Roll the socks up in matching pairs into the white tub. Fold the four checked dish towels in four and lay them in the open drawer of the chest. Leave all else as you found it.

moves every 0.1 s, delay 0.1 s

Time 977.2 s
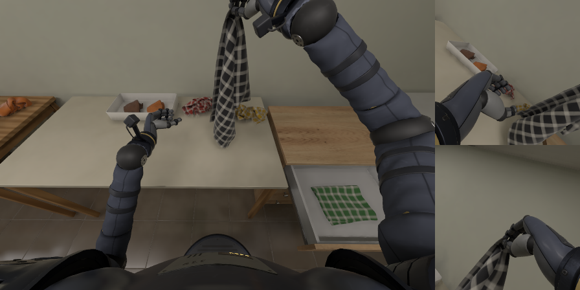C552 R513522380452551572472414542000t516547621i520559626m504555624r487552622l472554609e604560303 L460593355571524566569500427039t515480624i521426625m504426625r487426622l472424609e425631243 E500552

hold
hold
hold
hold
hold
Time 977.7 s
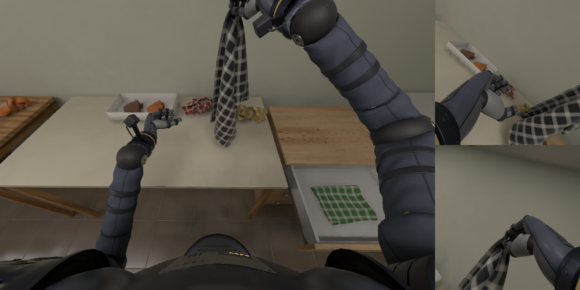C552 R513522380452551572472414542000t516547621i520559626m504555624r487552622l472554609e604560303 L460593355571524566569500427039t515480624i521426625m504426625r487426622l472424609e425631243 E500552

hold
hold
L500501500
L500507504500501500500
L501513509500502499500t500501500i500499500m500499500r500499500l500499500
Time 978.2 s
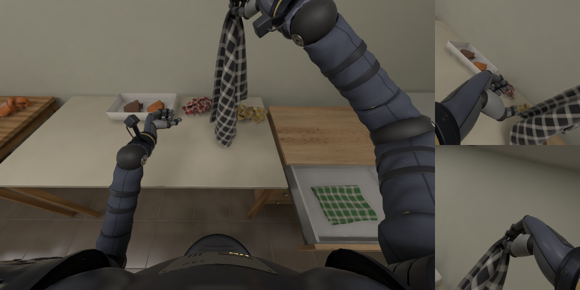C552 R513522380452551572472414542000t516547621i520559626m504555624r487552622l472554609e604560303 L460594355571524566568500427039t515480624i521426625m504426625r487426622l472424609e425631243 E500552

L501517512501503499500
L502518513501504499500
L503520514501504499500
L505520515501504498500t500501500e491496505
L507521516501505498500
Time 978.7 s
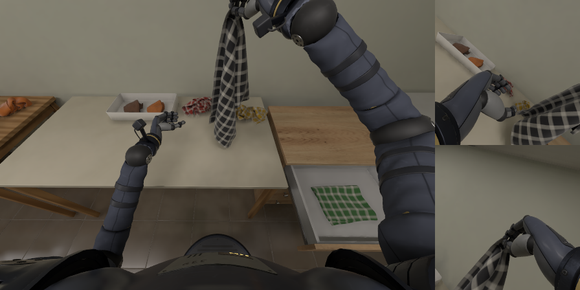C552 R513522380452551572472414542000t516547621i520559626m504555624r487552622l472554609e604560303 L461603362575522562563500423041t515481624i521425625m504425625r487425622l472423609e423630243 E500552

L508522517501505499500i500499500m500499500r500499500l500499500
L510523517501505498500
L512522518501506498500
L514520518501506498500
L515519517501506499500t501501500r500499500l500499500
